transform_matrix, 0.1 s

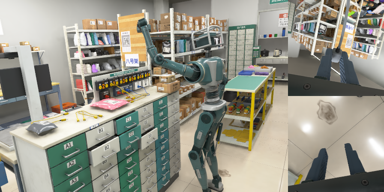R 93 -379 584, -1 -1 -100, 44 90 -1, 34. L 452 317 1601, 55 -78 -31, 82 57 0, 16. Base. Camera -747 1786 1515, 63 -74 -24, -77 -64 -6
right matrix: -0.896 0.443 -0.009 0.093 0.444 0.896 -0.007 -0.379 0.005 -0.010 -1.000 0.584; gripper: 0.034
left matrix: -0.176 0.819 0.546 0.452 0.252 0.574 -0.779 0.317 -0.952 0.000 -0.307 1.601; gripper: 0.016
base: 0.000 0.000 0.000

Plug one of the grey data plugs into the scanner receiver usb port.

right matrix: -0.896 0.444 -0.009 0.093 0.444 0.896 -0.007 -0.379 0.005 -0.010 -1.000 0.584
left matrix: -0.181 0.824 0.536 0.452 0.254 0.566 -0.784 0.313 -0.950 -0.006 -0.312 1.602; gripper: 0.000
